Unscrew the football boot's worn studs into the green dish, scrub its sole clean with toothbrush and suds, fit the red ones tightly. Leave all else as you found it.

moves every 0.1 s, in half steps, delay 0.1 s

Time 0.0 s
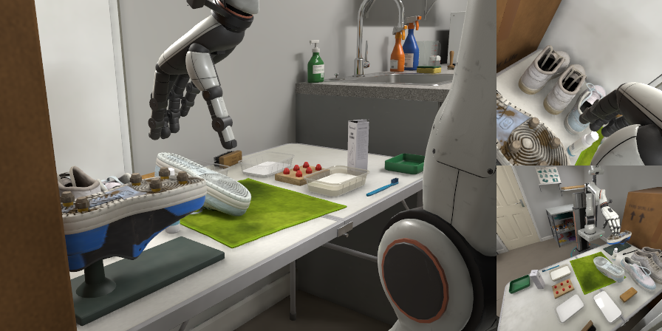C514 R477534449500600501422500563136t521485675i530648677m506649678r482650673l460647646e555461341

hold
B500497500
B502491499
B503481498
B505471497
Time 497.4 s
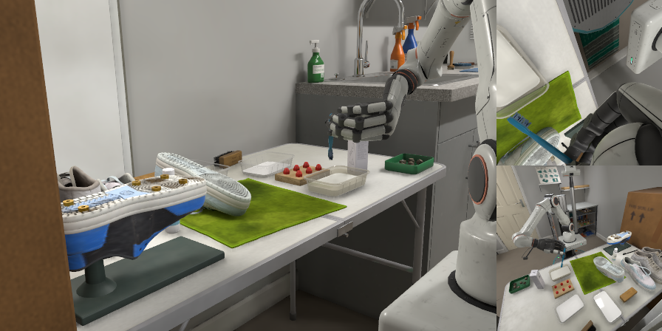C514 R555549539401516503507558419000t522555676i530575678m506575677r483573672l461574655e605475469

hold
R500500500
hold
R500502500
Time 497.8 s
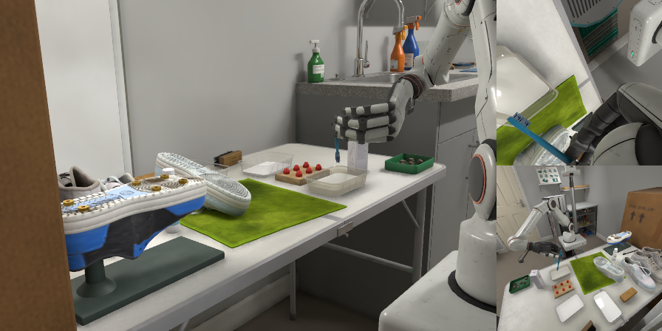C514 R557550543401515506504556417000t522555676i530575678m506575677r483573672l461574655e606476470

R501520503
R503542507
R503554507
R502554504
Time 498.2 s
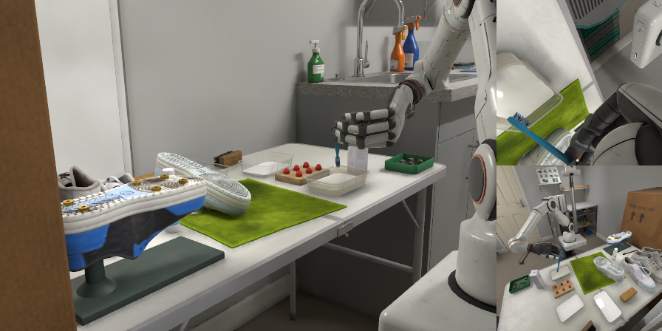C514 R558555544401515506503556417000t522555676i530575678m506575677r483573672l461574655e606478472

R500540500
R501522498
R500508496
hold
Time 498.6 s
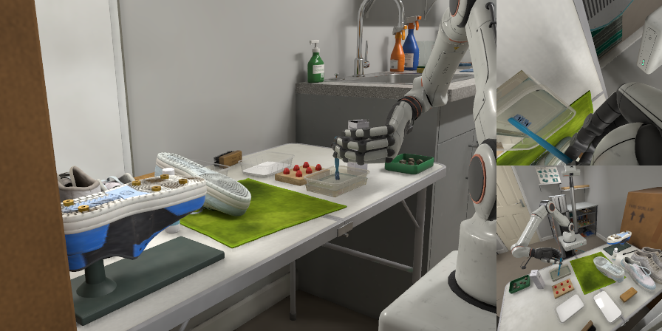C514 R558564545401515506503556417000t522555676i530575678m506575677r483573672l461574655e607481476

hold
R500492500
R500470500
R498442496
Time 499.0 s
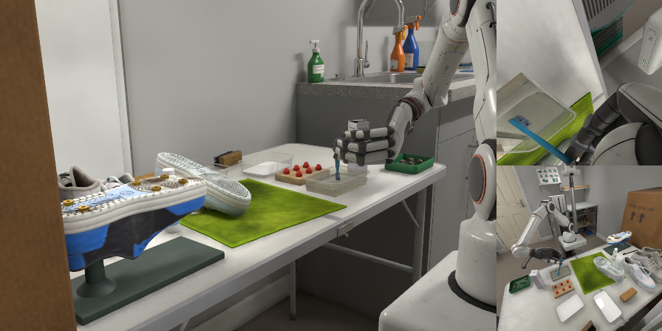C514 R558563545401515506503556417000t522555676i530575678m506575677r483573672l461574655e607480475

R492424483503496499500
R479420466507492500500
R461440438513486498500
R443462413517478499500
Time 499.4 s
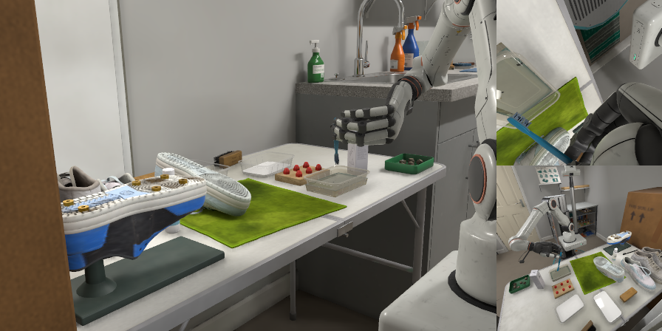C514 R555548540401516504506559419000t522555676i530575678m506575677r483573672l461574655e604473464

R435474399520474503500
R436476397520474503500
R438478398518474502500
R437478400520474503500t504542479i497471485r501494497
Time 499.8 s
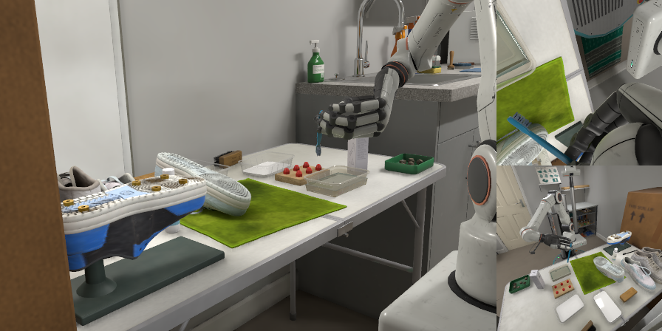C514 R541542518402516489519570431000t522555676i530575678m506575677r483573672l461574655e598464447

R437478400518474504500
R436478397518474504500
R437478400517474506500
R435476399519472507500
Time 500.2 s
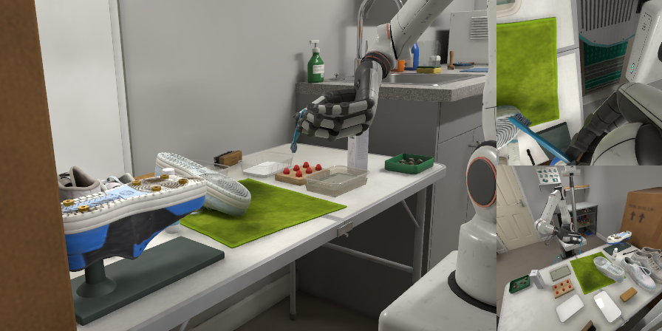C514 R529538498404516476527578444000t522555676i530575678m506575677r483573672l461574655e597461433

R435476399518472509500
R437478400517474511500
R435478399517474510500
R436478402514474511500
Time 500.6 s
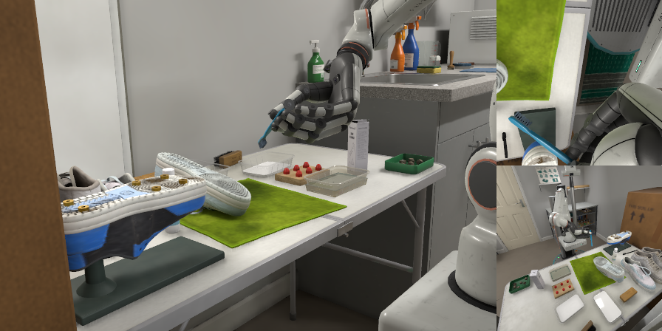C514 R515533476410514460531587462000t522555676i530575678m506575677r483573672l461574655e600460419

R436478402514474511500
R436478402515474514500
R434478398514472516500
R435478399514472516500
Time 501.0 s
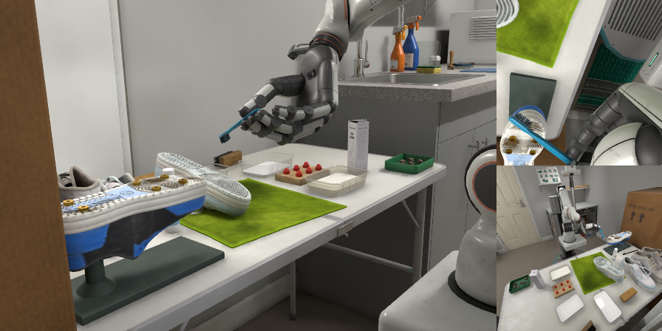C514 R501529453418513445529593478000t522555676i530575678m506575677r483572672l461574655e605461411

R437482405512474515500
R441494412510478514500
R462520444505486510500t503542480i498470485r501495498
R484544473501492506500
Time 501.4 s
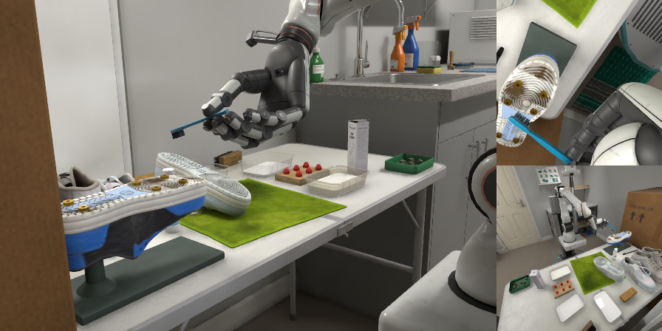C514 R487525432429511431521597493000t522555676i530575678m506575677r483572672l461574655e608461412

R497550493
R500542500
R502524501
hold
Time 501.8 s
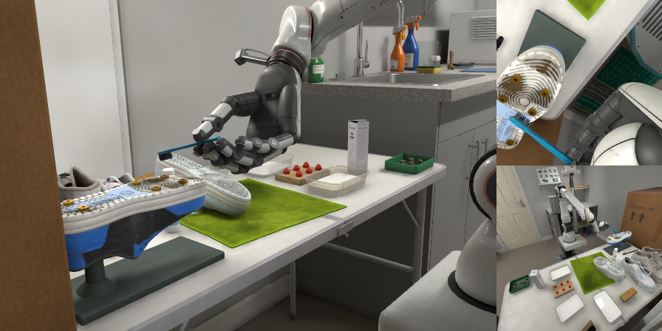C514 R485535428431509428519598494000t522555676i529576678m506575677r483573672l461574655e605460415

hold
hold
R502528501502500501500
R501554503
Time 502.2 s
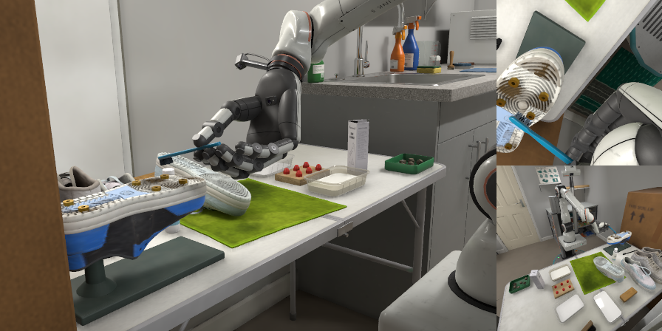C514 R485538428431509428519598495000t522555676i529575678m506575677r483573672l461574655e604460416

R494552506498502499500
R486530515493502493500
R468500532483500482500
R459482543480500476500
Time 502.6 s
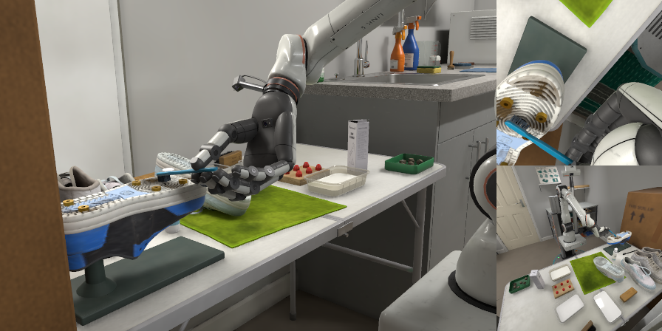C514 R481544431431508428524596488000t521555676i529574677m506576678r483576673l461574655e595460422

R488494516494500491500
R527518475513500513500
R550530453523502524500i499473486r501491496
R553532453525502525500
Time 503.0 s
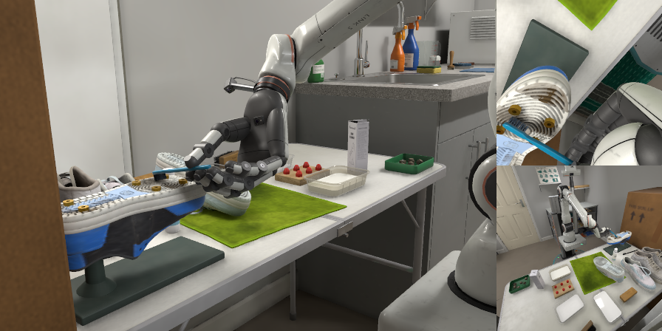C514 R483546429431509428519598493000t520555676i529574677m506576678r482576673l461574655e599460419

R551532456523500524500
R544526463521500520500
R511504493504500500500
R482486517488500485500
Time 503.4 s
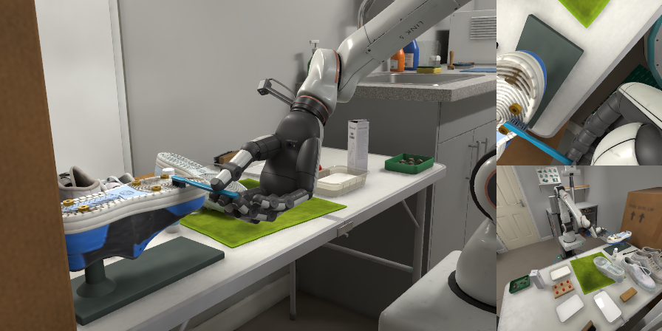C514 R491551422429508430505600506000t520555676i528574677m506576678r482576673l461574655e611461411

R493498507497500493500
R519514484511500509500
R509502494502500501500
R476482523484500483500
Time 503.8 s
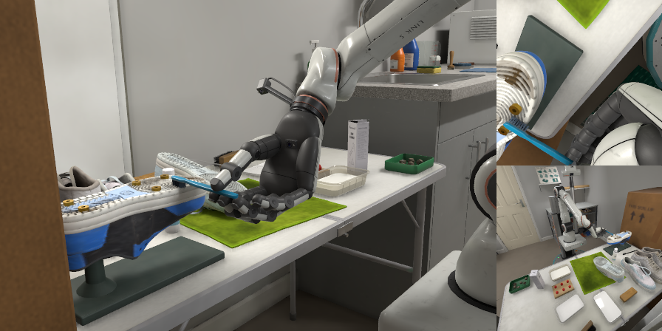C514 R491551423429509430507600506000t520555676i528574677m506576678r482576673l461574655e611461411

R455470543475498475500
R450468547474498474500
R452468548474500474500
R457474544477500476500
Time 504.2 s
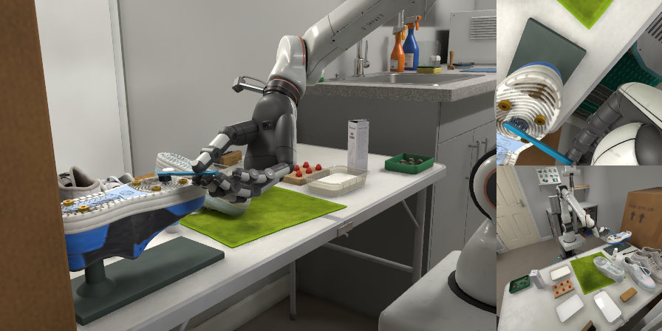C514 R481544432431509428525596488000t520555676i528574677m506576678r482576673l461574655e595460423

R491496511494500494500
R522514480510500511500t506543480r501490496
R510502492501502503500
R480486521487502487500
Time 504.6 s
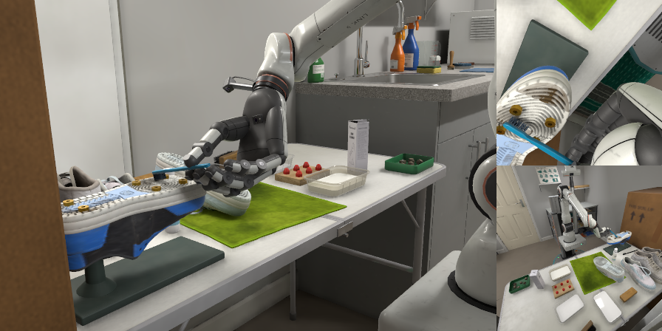C514 R481545431431509428525596489000t520555676i528574677m506576678r482576673l461574655e594460423

R494498510496500495500
R527518475513500513500
R550528453521500523500
R552532454523500524500i499474487r502489495
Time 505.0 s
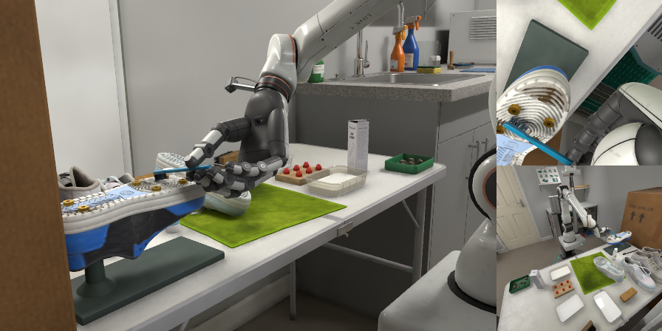C514 R482546430431509428522597491000t520554676i528574677m506576678r481576673l461574655e595460422

R550532458524500522500
R541526464522500518500
R510504495503500502500
R475482525484500483500
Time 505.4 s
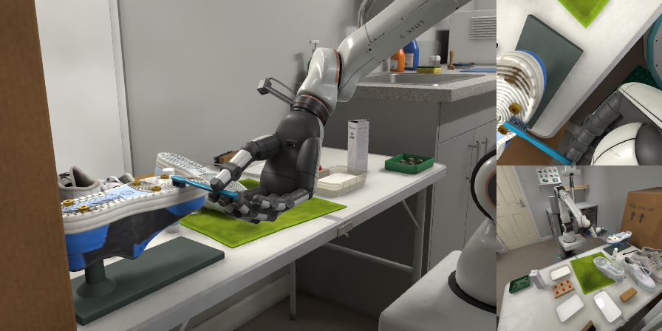C514 R491551422429509430505600507000t521554676i530574677m506575678r482575673l461574655e611461411

R455470543476500474500
R450468547473498472500
R449468548473498472500
R457474544477500476500
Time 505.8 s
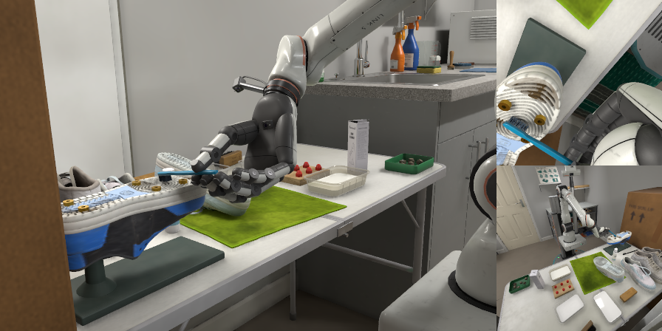C514 R482545431431509428523597490000t521554676i530573677m506575678r482575673l461574655e599460419

R492496509493500496500
R530518474512500515500
R549528455521502523500t506544479
R551532456523502524500
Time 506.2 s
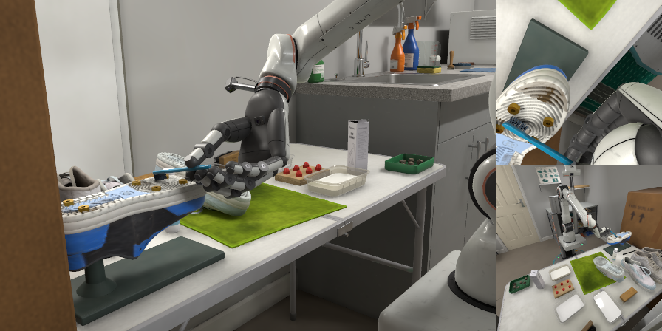C514 R482545430431509428522597491000t521554676i530574677m506575678r482575673l461574655e595460422

R550532458523500524500
R540524466520500517500
R499496502499500494500
R460472539478500475500
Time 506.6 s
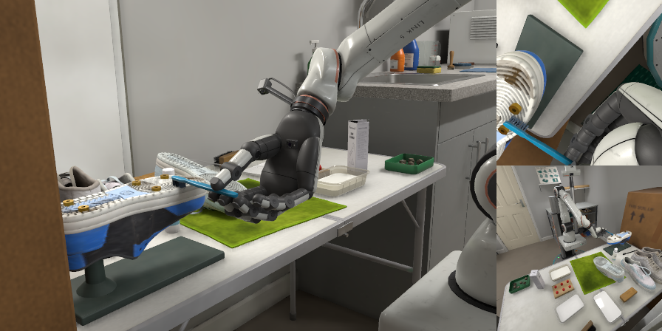C514 R491551422429509430506600506000t521554676i530574677m506575678r482575673l461574655e611461411

R462478538479498477500
R485492517
hold
hold
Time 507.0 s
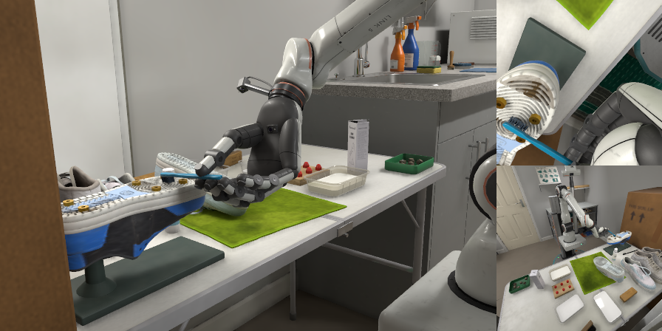C514 R485547428431509429518598496000t521554676i530573677m506575678r482575673l461574655e601460418

R500456500
R502420504
R518442520496500507500
R533492542492500516500
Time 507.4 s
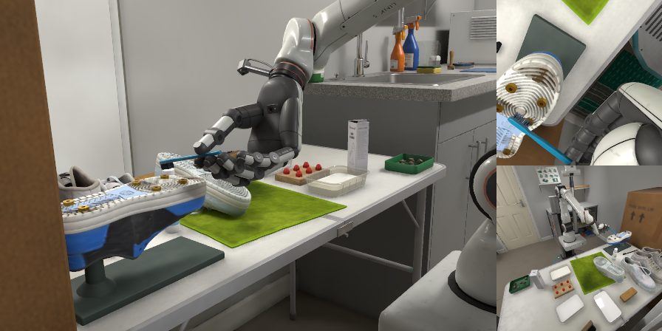C514 R486537429430509429517598495000t522554676i530575678m506574677r482572672l461574655e605460415

R541514551489500521500
R539520547490500520500
R524536529494500513500
R510554511
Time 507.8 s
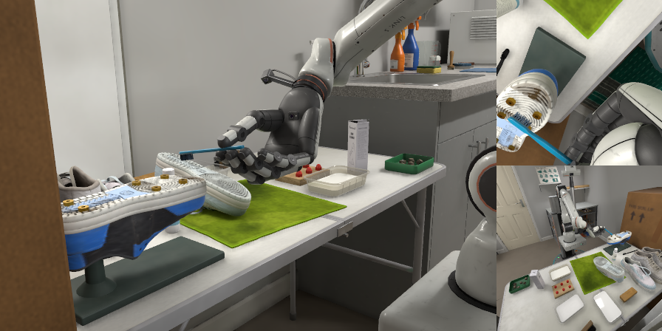C514 R494541439430494429503599489000t522554676i530575678m506574677r482572672l461574655e601460417

R498550503497500498500
R493534507494502494500i497472486m501494498
R481506519491502488500
R476488523489500484500
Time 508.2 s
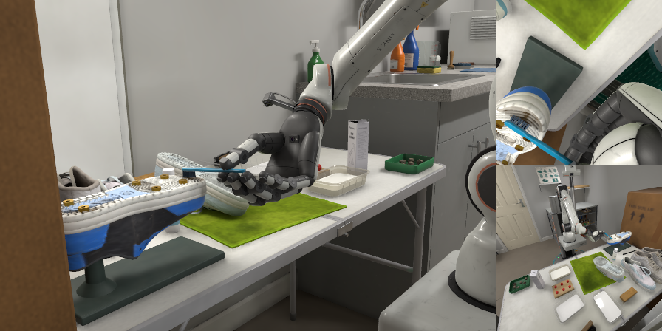C514 R492548441430493429506599484000t521554676i530574677m506575678r482574673l461574655e595460424

R499500502499500497500
R527520475513500513500
R543530461521500523500
R537526466521500520500
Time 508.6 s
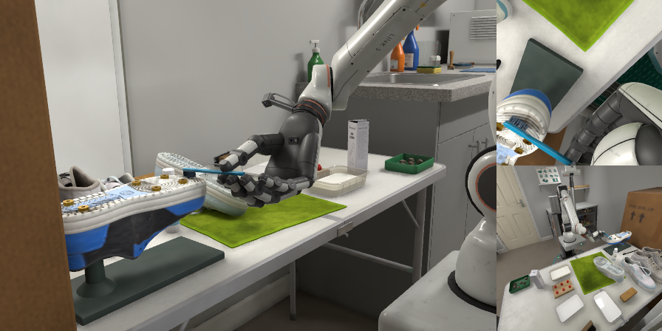C514 R494550439430493429502599489000t521554676i530574677m506575678r482575673l461574655e596460423

R509506494503500502500
R479482522485500482500
R461470537476500474500
R462472535477500476500t506544478i498474487m500493496r502489495
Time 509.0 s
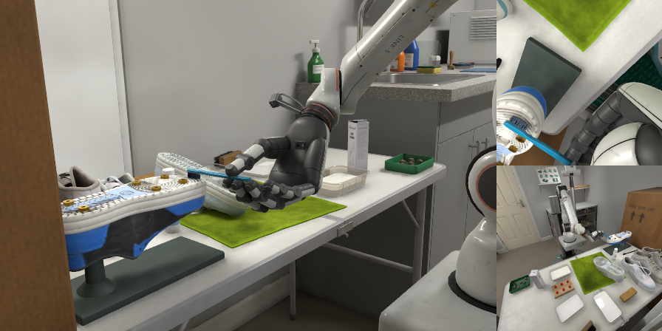C514 R494550439430494429502599489000t521554676i530574677m506575678r482575673l461574655e598460420

R493496507494498494500
R524518477512498512500
R540528461520500522500
R537526466519502519500
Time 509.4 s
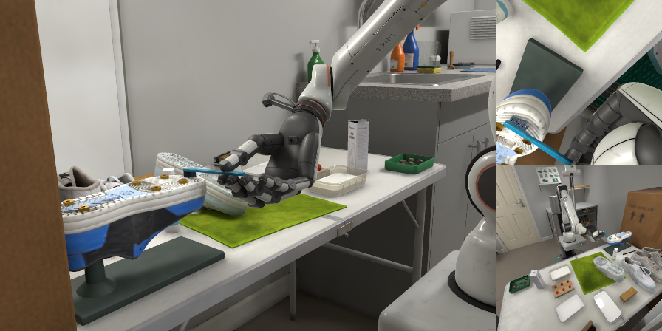C514 R494550439430494429502599489000t521554676i529574677m506575678r482575673l461574655e596460423

R509506494503500502500
R477482521484500483500
R460470539476498474500
R464474536478498475500
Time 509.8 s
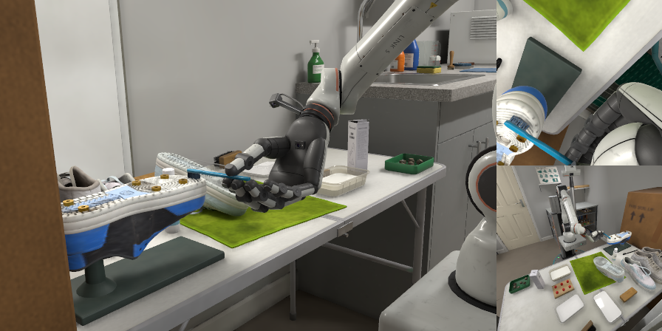C514 R493549440429494429505599486000t521554676i529574677m506575678r482574673l461574655e596460423

R493496507494500494500
R524518477510500514500
R540528461520500522500
R537526466519500519500
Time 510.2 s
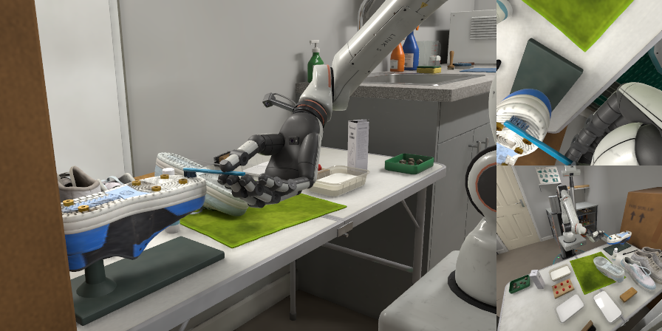C514 R494550439430493429501599489000t521554676i529574677m506575678r482575673l461574655e596460423

R509506494503500502500
R480484521486500484500
R477484521487498483500t507544479i499475488
R489494510494498491500
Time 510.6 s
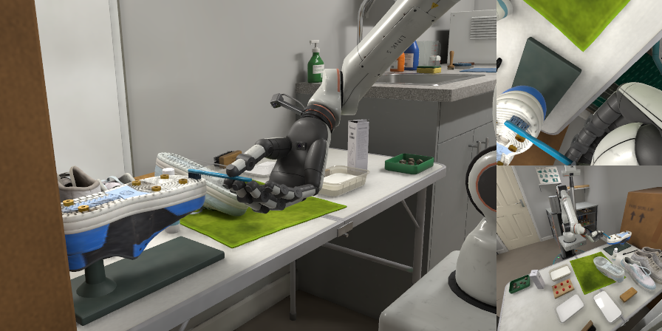C514 R495550439430494429502599490000t521554676i529574677m506575678r482575673l461574655e598460421

hold
hold
R500472500
R504444505498502496500
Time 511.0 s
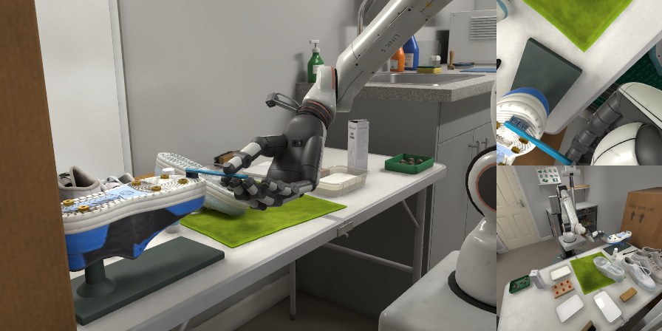C514 R494550439430494429502599489000t521554676i529574677m506575678r482574673l461574655e597460421

R518436528495508492500
R535444554491514488500i499472486r501494497
R549462580490520482500
R559480595487526480500
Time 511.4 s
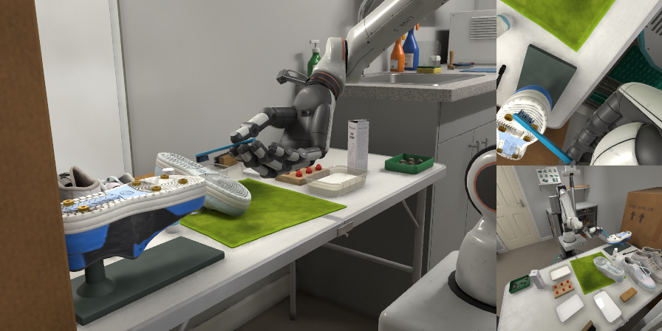C514 R499538447424497436508599485000t523555676i529576678m506574677r483570671l461574655e603460415

R563490600484528481500
R563492600484526481500
R561494599484526481500
R561498599482526484500
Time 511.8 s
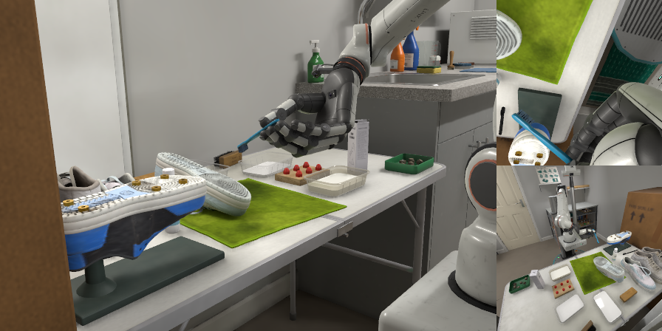C514 R514536472411505455520593470000t523555676i530576678m506574677r483570671l461574655e600460417

R561502599479526485500
R561506599479526485500
R560512601479526485500
R560516598480526487500t504543479i498471486m500495498r501495498
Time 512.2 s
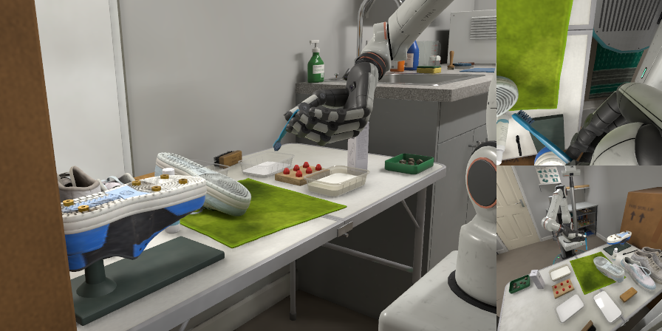C514 R526537491405509470523586454000t523555676i530576678m506574677r483570671l461574655e598460426

R560520601479526489500
R561522599476526490500
R560528598476526493500
R558530597475526494500
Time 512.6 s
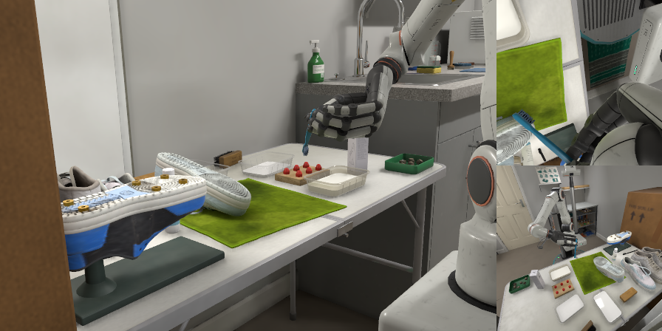C514 R541542516402514488518573434000t522555676i529576678m506574677r483570672l461574655e599465447

R558532597477524495500
R559532595476524497500
R552528586479524499500
R545524572482520498500
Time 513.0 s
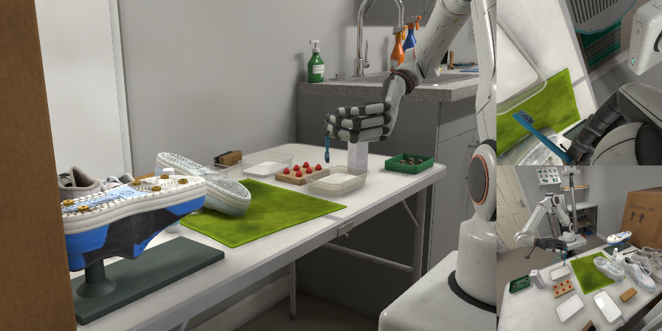C514 R552548535401515500509561421000t522555676i529576678m506574677r483570672l461574655e602471462

R526514542490512501500
R509506515497506501500
hold
Rt503542479
